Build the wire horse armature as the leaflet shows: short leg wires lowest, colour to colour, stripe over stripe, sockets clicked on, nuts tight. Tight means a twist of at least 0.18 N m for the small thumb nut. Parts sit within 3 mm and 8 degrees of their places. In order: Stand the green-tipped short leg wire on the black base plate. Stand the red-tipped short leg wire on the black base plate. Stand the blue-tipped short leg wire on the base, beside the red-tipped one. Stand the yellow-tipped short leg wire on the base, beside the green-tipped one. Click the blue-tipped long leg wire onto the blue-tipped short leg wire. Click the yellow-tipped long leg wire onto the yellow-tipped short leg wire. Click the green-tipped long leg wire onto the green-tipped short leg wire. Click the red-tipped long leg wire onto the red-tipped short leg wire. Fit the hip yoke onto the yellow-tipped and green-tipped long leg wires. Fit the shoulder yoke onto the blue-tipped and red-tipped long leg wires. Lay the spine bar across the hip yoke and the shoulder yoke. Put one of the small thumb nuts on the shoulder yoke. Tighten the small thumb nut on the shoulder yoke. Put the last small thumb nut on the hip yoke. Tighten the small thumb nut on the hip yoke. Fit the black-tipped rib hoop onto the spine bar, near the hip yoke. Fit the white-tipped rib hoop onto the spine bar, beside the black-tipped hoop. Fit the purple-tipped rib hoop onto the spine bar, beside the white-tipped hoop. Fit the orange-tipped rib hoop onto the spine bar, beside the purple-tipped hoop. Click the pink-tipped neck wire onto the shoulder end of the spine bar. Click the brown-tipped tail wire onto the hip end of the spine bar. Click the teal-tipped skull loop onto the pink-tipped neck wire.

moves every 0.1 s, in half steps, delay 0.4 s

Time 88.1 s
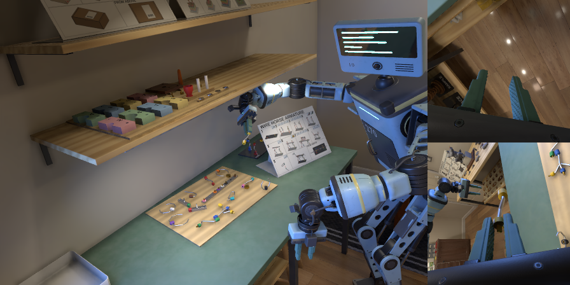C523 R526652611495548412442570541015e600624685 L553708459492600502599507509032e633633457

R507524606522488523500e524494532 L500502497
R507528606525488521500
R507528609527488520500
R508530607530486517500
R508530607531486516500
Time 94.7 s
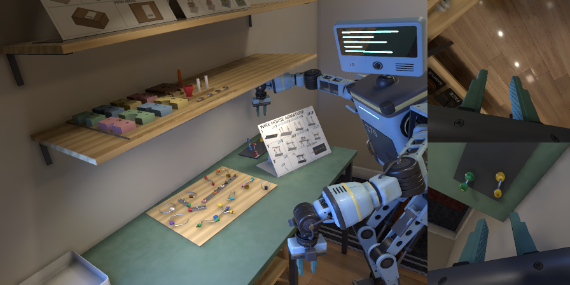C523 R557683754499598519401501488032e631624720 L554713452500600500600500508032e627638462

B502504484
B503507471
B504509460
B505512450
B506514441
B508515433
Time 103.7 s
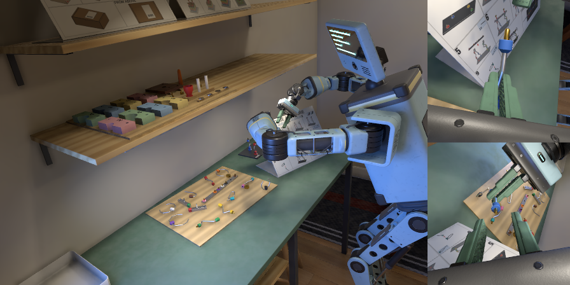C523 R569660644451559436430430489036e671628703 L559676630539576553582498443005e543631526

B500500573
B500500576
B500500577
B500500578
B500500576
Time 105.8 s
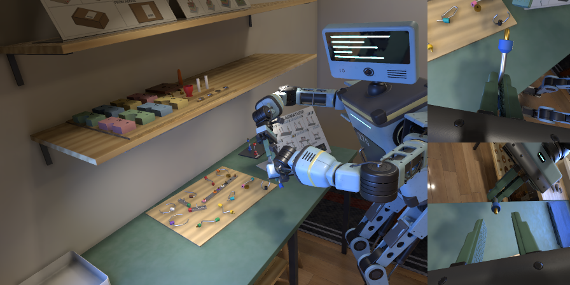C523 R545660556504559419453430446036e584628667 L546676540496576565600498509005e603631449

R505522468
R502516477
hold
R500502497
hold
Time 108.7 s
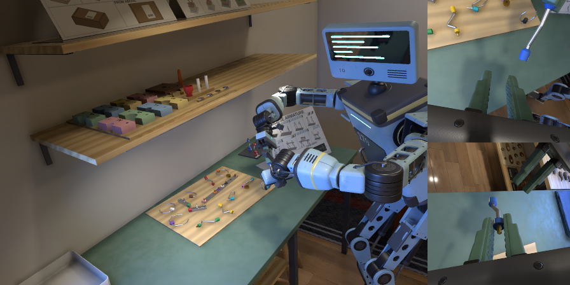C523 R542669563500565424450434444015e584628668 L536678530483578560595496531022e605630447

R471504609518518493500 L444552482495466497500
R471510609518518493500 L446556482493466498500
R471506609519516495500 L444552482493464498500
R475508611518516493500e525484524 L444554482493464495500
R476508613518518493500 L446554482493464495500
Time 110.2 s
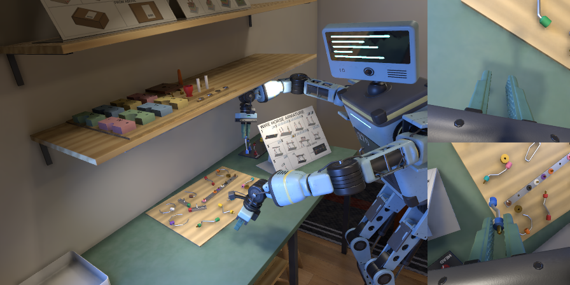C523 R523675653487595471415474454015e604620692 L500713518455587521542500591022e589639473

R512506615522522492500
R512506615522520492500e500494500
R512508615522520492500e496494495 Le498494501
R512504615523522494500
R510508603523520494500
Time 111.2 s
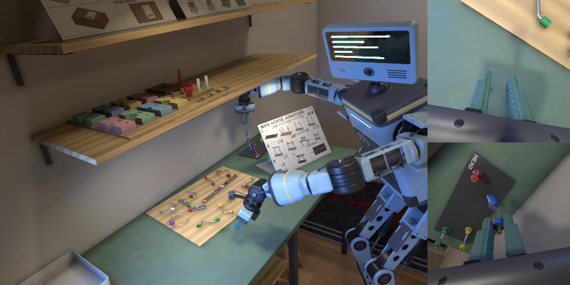C523 R527679714497599514401499484015e606620693 L500713518455587521542500591022e589639473

hold
hold
R502502499501498502500
R503506500501494504500
R503508500501492504500
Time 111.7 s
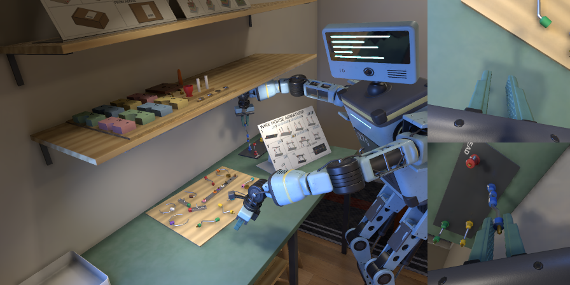C523 R528684719499598518401501487015e604623692 L500713518455587521542500591022e589639473

R502510499
R500512500
R500512500
R500512500
R500512500
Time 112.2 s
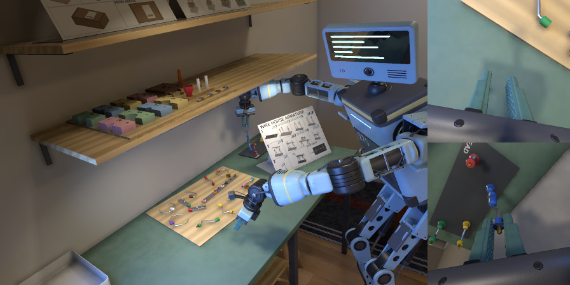C523 R528685719496598518401499483015e606623694 L500713518455587521542500591022e589639473

R500510500
R500512500
R500518500
R498522501
R500526503
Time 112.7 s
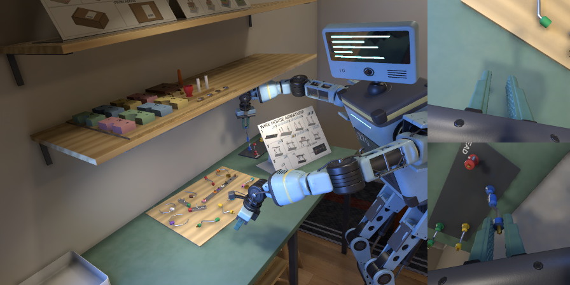C523 R528688719496598518401499483015e606624694 L500713518455587521542500591022e589639473

R498502501500500500500
R500500503
hold
hold
hold
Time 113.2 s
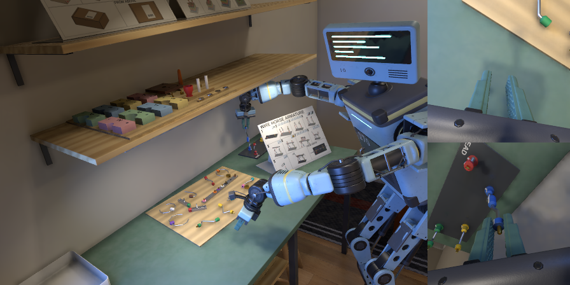C523 R528688718495598519401498483015e606624694 L500713517455587521542500591022e589639473

R497500500500500500517
hold
R500500500
hold
R502488499
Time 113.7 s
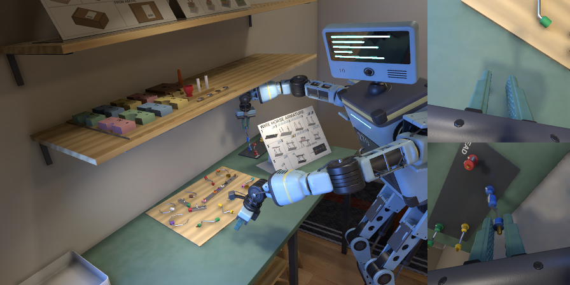C523 R528688718496598519401499483016e606624694 L500713518455587521542500591022e589639473

R501466492
R491456474503498500500
R471470443507492502500
R454492419510488502500
R445512411511488501500
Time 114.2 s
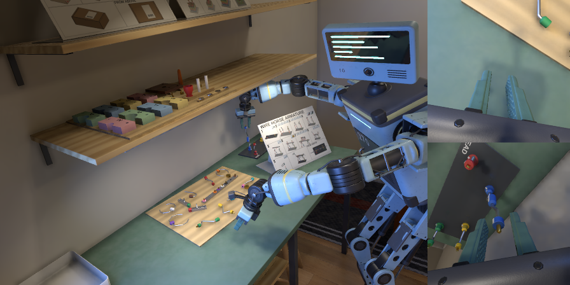C523 R528687718496598519401499483032e606624694 L500713518455587521542500591022e589639473

R443524412514488501500
R442528411513488503500
R445528411514486504500
R445526408512486505500e452504439
R452526404512486508500
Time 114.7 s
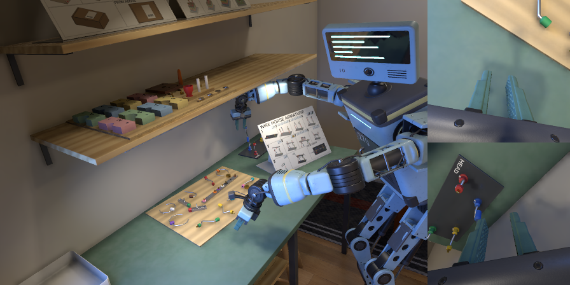C523 R518683700492596526403499475032e601621689 L500713518455587521542500591022e589639473

R458520402512486511500
R469520399513484515500
R475514394512484518500
R486508392511484522500
R496504392509484526500
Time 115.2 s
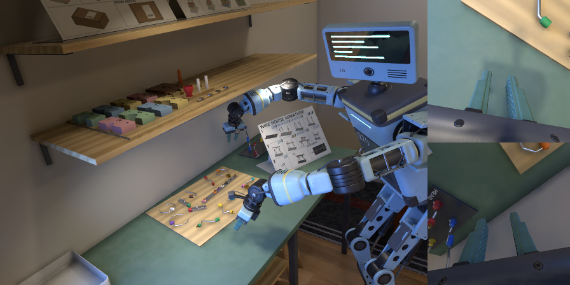C523 R504690675483592535407497463032e588622674 L499713518455587521542500591022e589639473

R506500391509484529500e492480478
R513498390508484532500
R519494394510482531500
R519490394510482528500
R520484393510480525500
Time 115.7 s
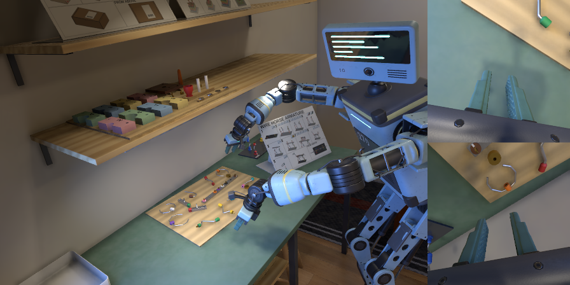C523 R500693646460582540416484449032e584621665 L500713518455587521542500591022e589639473

R522480394511480522500
R522474394512480518500
R523470393516478516500e487482431
R524466394517478512500
R525462399519478508500
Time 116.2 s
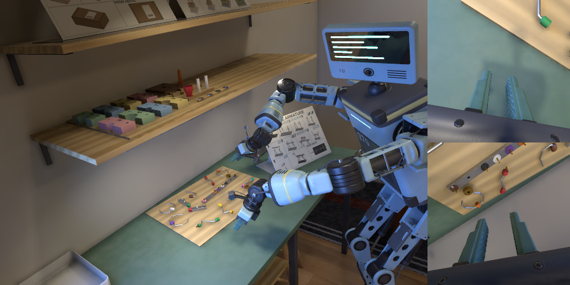C523 R506690617433565537433468433032e580618656 L500713518455587521542500591022e589639473

R528458399519476505500
R527452400518474503500
R528444405520472502500
R531436412518472500500
R535428420516470500500
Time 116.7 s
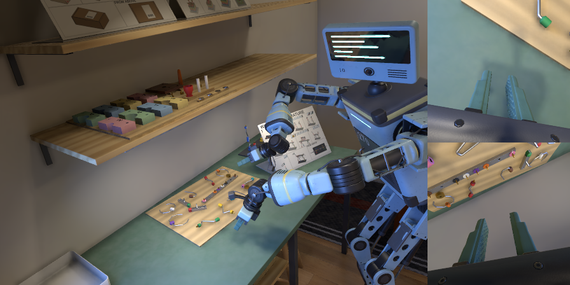C523 R513681589419551530452473417032e577613638 L500713518455587521542500591022e589639473

R534420428512468498500
R536412437510468497500
R536408447507466496500e530436511
R537406454506466495500
R538402461505466493500
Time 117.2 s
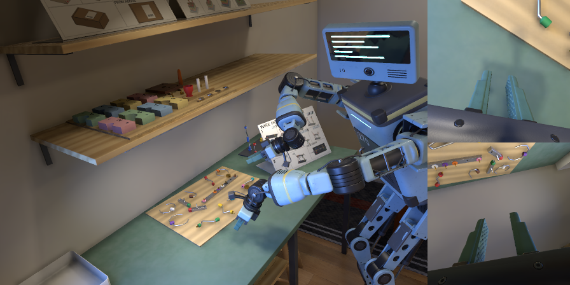C523 R521666567413546517474486405032e580603625 L500713518455587521542500591022e589639473

R538400464503466495500
R537400467503466495500
R539400468505466493500
R540398470504466492500e515484537
R537406472502470493500e510492531
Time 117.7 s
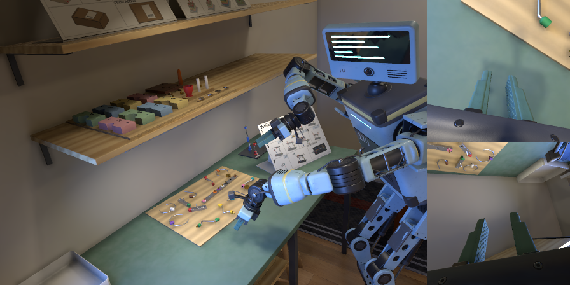C523 R532639552414549491507494400032e588587629 L500713518455587521542500591022e589639473

R529422476503474495500e508494519
R523438481502478496500e500502510
R517456486500484497500e492510506
R509474492502492499500e494508502
R505488496
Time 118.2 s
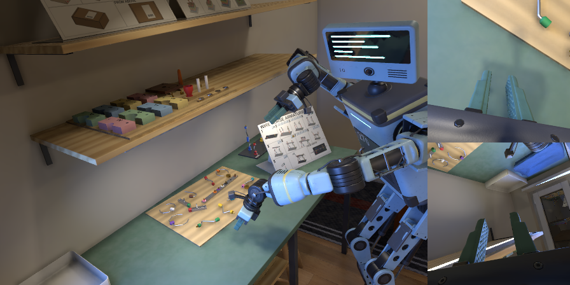C523 R541615545422555470533496406032e594580639 L500713518455587521542500591022e589639473

R502496499500498500500
hold
hold
R500502500 B500501497
B502503485
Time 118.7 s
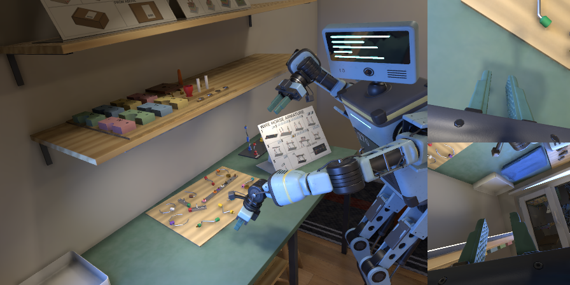C523 R545604542427557462545497411032e593580640 L500713518455587521542500591022e589639473

B505506468
B507509452
B508512441
B509513435
B510513434
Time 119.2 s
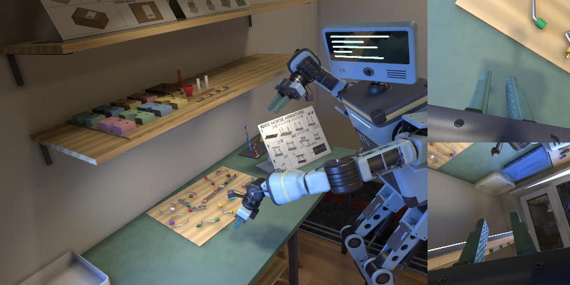C523 R545604543427557462544496410032e594581641 L499713520455587521543500590022e587639474

B509512438
B507510448
B505508462
B503504479
hold
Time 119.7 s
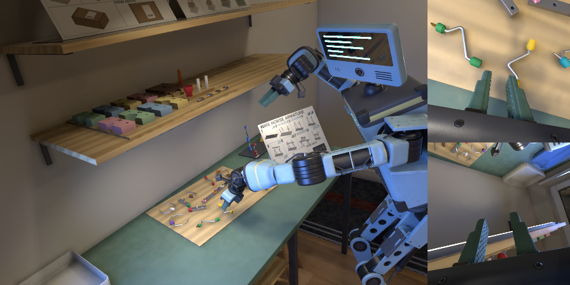C523 R538604568420557481521496402032e607581651 L487713557461587532564500577022e565639489

hold
hold
hold
hold
hold
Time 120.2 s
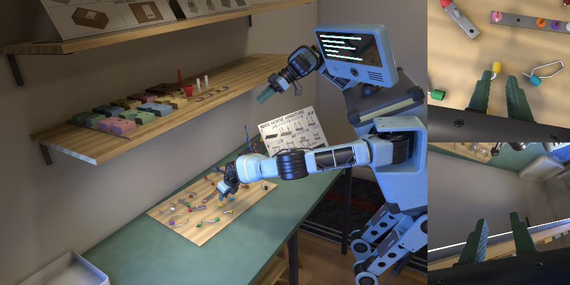C523 R537604579418557488512496401032e616581655 L485713572465587535571500571022e554639500

hold
L492518506500500500514
L485538513
L481550518
L478548518
L483540517
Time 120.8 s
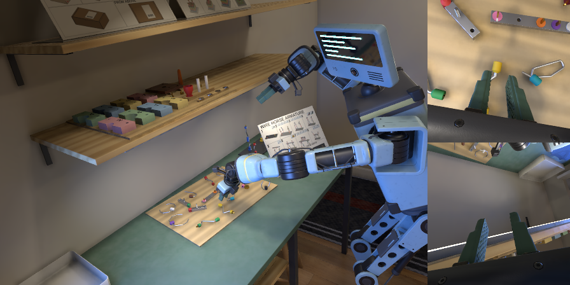C523 R537604579418557488512496401032e616581655 L485713572465587535571500571022e554639500

L489528512
L494512505501500502500
hold
L499500498
hold
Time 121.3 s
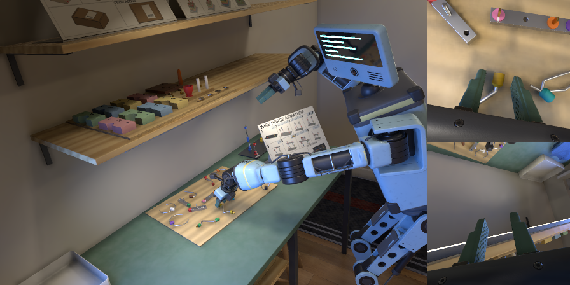C523 R537604579418557489512496401032e616581655 L481724576465587535571500571036e556650511

L500502500500500500464
hold
hold
hold
hold
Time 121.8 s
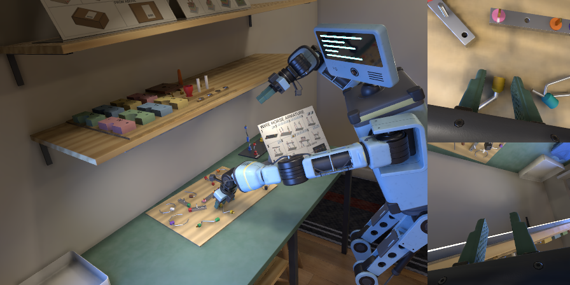C523 R537604579418557488512496401032e616581655 L480726577465586536571500571036e557652513

hold
R500500500500500500504 L500476500
L500450500499498498500
L506426498501492492500e488444479
L517418499502484483500
L519420498503478479500
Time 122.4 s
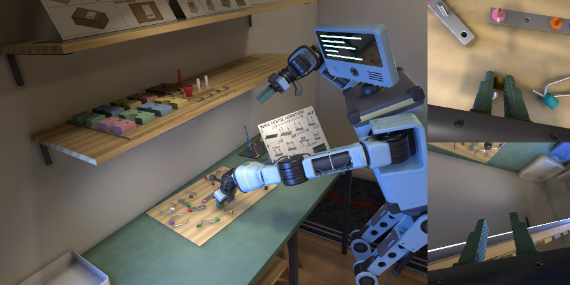C523 R537604579418557488512496401032e616581655 L480726577465586536571500570015e557652513

L523432499505476475500
L522436498504474473500
L520436499504474473500
L521436501504476476500e500460500
L523438499504476476500
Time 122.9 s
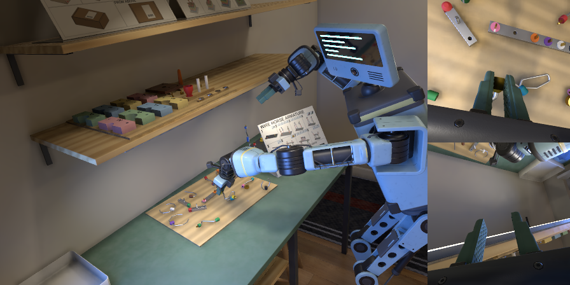C523 R537604579418557488512496401036e616581655 L483706576471590533560491579015e554639508

L522442498502474475500
R500504500 L522452498504474473500
R497524500500502500500 L521460501505476475500
R493548501 L521468501504476476500
R487576500501504502500 L521476501504474476500
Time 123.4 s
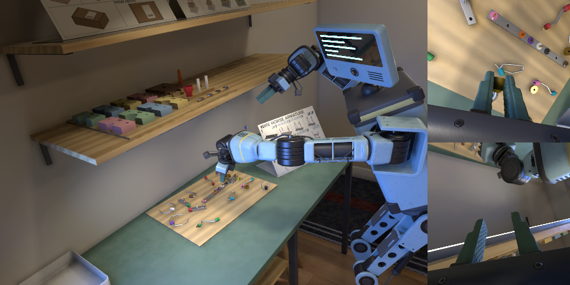C523 R537604579418557488512496401036e616581655 L489689576484593532536476590015e554629506

R486594501503506503500 L521482501505474475500
R484602500 L520492499505474475500
R484602500503502500500 L520500499505476475500
R484602500 L521508501504476476500
R486602499500500500500e472544494 L523512499502476475500e499504498
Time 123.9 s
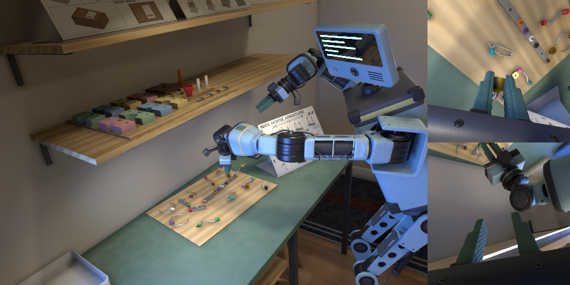C523 R535616579418556491509497400036e613584655 L495680576498594534507466594015e554625507

R486602499 L523516499504474473500
R487600497499496498500 L520518502505474475500
R489588499 L521520501504474476500
R490572500499496498500 L521518501504476476500
R493552498 L518516500505480481500
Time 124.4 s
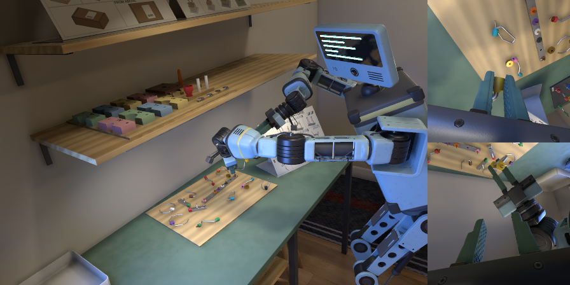C523 R531641579417556493508498400036e605595654 L500681576510592538480464591015e554626506

R496536498499498498500 L514514501504482483500
R497518500 L510510500503486487500
L508506501502492490500
L504502502501496494500
hold
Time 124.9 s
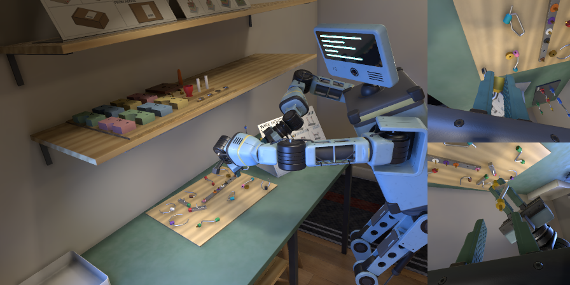C523 R528663578418557489511497401036e599608654 L506686577520587546451468581015e554630502

hold
hold
Re502480493
Re508456481
R500498497498500501500e511438470
Re514436463
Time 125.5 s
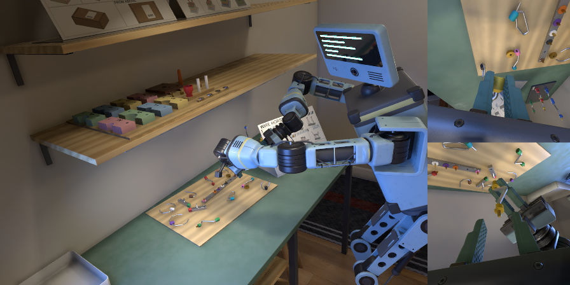C523 R528665578419557489511497401036e599609654 L507687577522585548444471578015e554632501

Re516436456
R500500500e517440455
R500496500e519442451
Re517452452
hold
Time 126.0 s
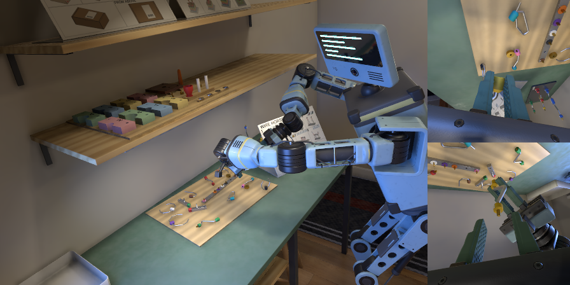C523 R528665578418556488511496401036e601598648 L507687577522585548444471578015e554632501

L500502500
hold
L500500500
hold
B499499502
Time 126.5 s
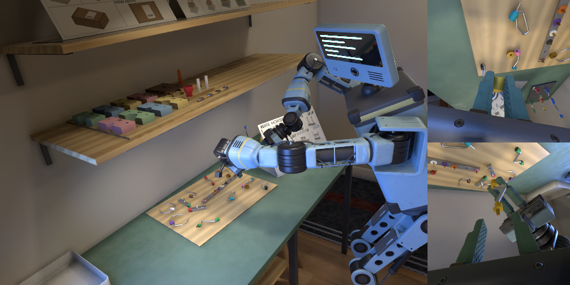C523 R528665578418557489511496401036e605586637 L507687577522585548444471578015e554632501

B497495508
B493488518
B489481530
B485474540
B482470548
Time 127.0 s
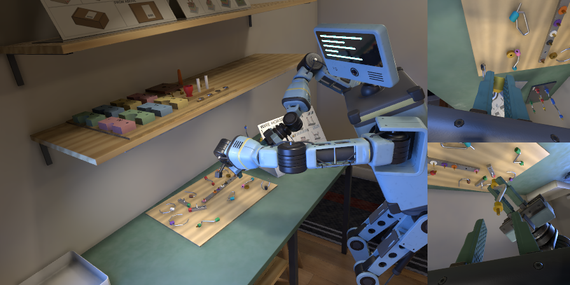C523 R528665578419557488512496401036e605586637 L507687576522585548444471577015e554632501

B481467552
B481465554
B481466552
B483469549
B485474541
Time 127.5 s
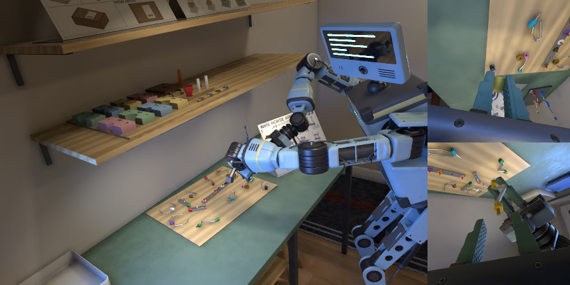C523 R536665570420557479523496403036e605586638 L515687566516585550435471570015e570632496

B488480533
B492486522
B497494511
hold
hold
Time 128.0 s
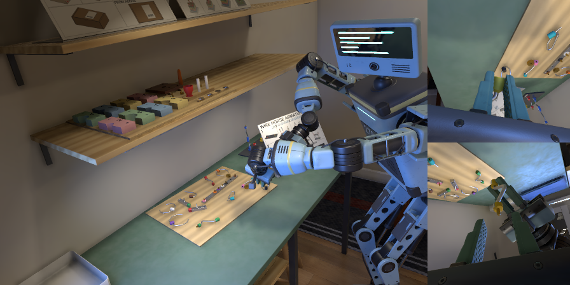C523 R551665559426557464542496409036e605586639 L531687552506585553423470556015e597632494

hold
hold
hold
hold
hold
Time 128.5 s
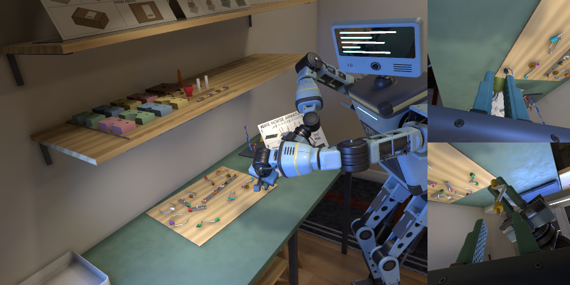C523 R552665557427557462544496410036e604586639 L533688549505585553421471554015e602632493

hold
hold
R493514495497500500500e484524506
R485526491496502498500e470546511
R475532489
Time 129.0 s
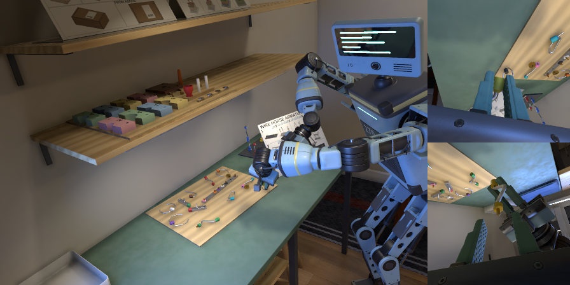C523 R552665557427557462544496410036e604586639 L533687549505585553421471554015e602632494

R471526487
R479520487
R484514490
R491508495
hold
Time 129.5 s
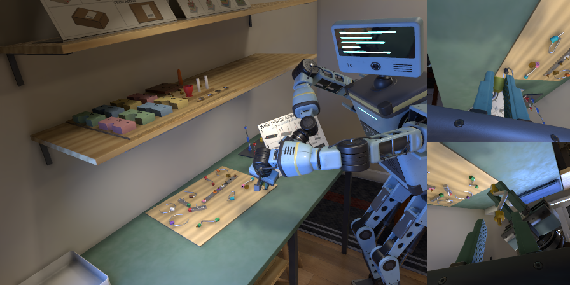C523 R549670556427557461543494410036e600593640 L533687549505585553421471554015e602632493

hold
hold
R500498500500500500464
hold
R500500500
hold
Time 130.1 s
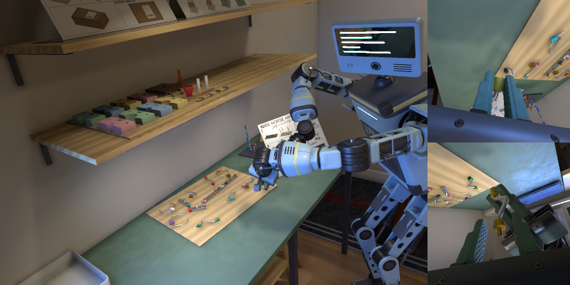C523 R546673554427557461544494410036e598596637 L533687549504585553421471554015e602632493

hold
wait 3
L500500500500500500517
hold
hold
hold
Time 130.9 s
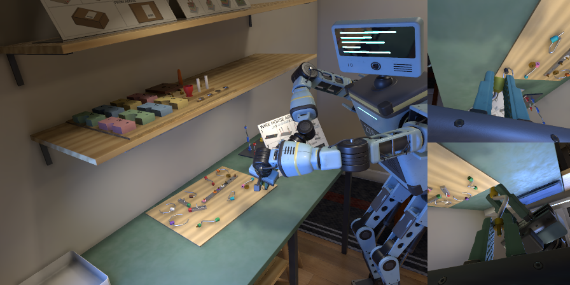C523 R546672554427557461544494410015e598596638 L533687549505585553421471554015e602632494

L499494496
L498482488
R495506504496504501500 L498470481
R486516511493510504500 L498464478
R474530519489518506500 L499468480
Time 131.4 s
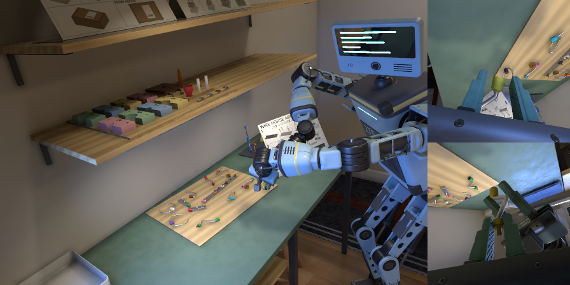C523 R546673554427557461544494410015e598596638 L533687549505585553421471554032e602632494

R463540528487528506500 L499476486
R459548532482532507500 L498486491
R459548532482532510500
R458546534484532508500
R459542539484534506500
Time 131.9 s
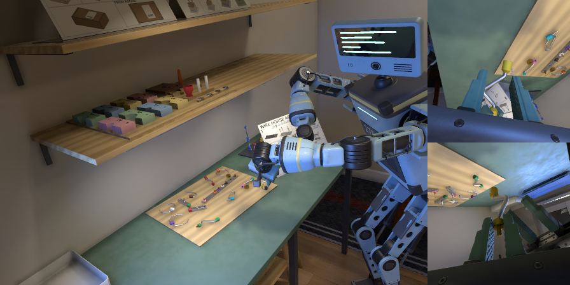C523 R543676556423553464537491408015e596601638 L533680545504585553421471554032e603629491

R460536546483534501500
R461528550485534497500
R462520557486534493500
R463512562488534489500
R465506565489534486500e498502517
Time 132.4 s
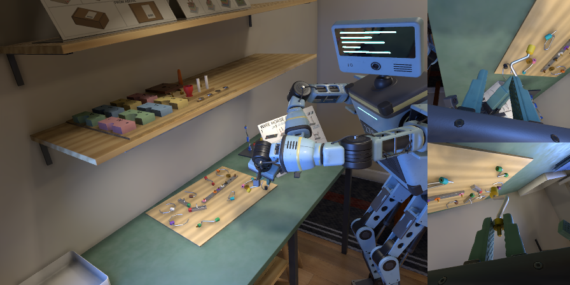C523 R531688565412544481509477403015e592618637 L533678544504585553421471554032e604628491

R468498568489532483500e498494520
R470494571490530482500
R473492577488530479500
R476490582487526477500
R480488589487524475500
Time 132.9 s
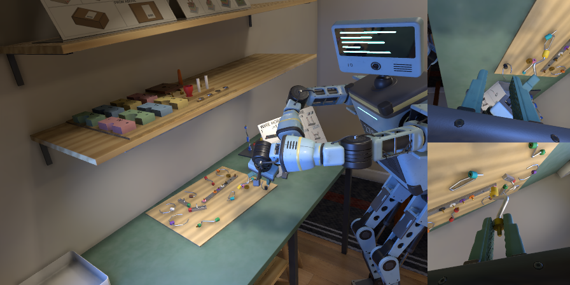C523 R520693582414551506473465410015e590624640 L533678544505585553421471554032e604628491

R487486594486522473500
R491484596484518471500
R493482602483516470500
R496482602482514468500
R497482603480514470500
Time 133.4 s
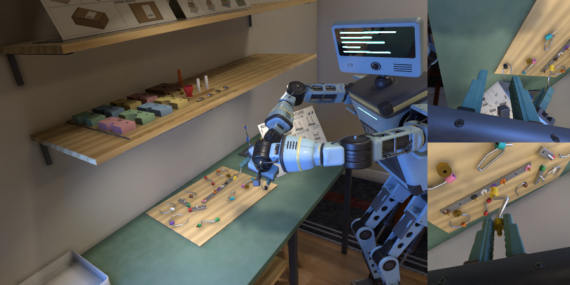C523 R513690604430569519444465425015e590622652 L533678544505585553421471554032e603628491

R500482604481512471500
R503480604483510473500
R506480604484510471500
R510482603486512473500
R514484602489512478500
